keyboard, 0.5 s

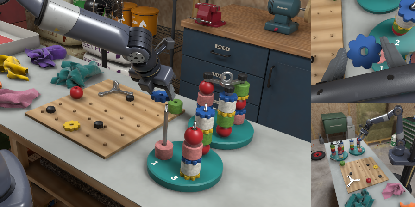R 34 486 1021, 30 80 52, 87 0 -49, 57. Base. Camera 719, 2 45 89, 100 -4 0

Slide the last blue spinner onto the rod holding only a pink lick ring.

> d14 r1 s11 x10
